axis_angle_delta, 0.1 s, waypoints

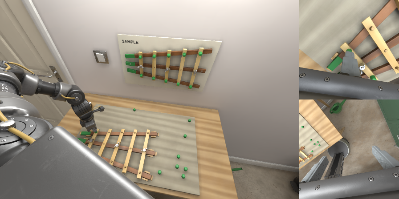R 453 -358 539, 0 0 -100, 0 -100 0, 110. L 295 553 68, 1 0 -100, -50 -87 0, 0. Base. Head 33 47. Camera 117 43 781, 58 37 -73, 54 -84 0

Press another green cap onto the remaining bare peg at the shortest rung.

right position: 0.0 0.0 0.0
left position: 0.0 0.0 -1.5; rotation: 0.72 0.30 -0.62 0.4; gripper: 0.0
base: -0.1 0.0 -0.1
